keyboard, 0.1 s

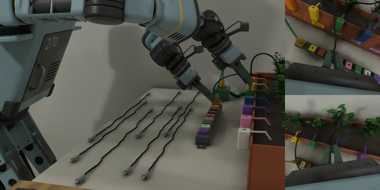R 307 216 1159, 65 75 12, 17 1 -99, 10. L 220 294 1276, 73 68 -2, -4 1 -100, 10. Base. Camera 386, 0 22 98, 100 0 0

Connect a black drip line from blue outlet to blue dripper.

R> f3 s1 x10 L> a1 f3 x10
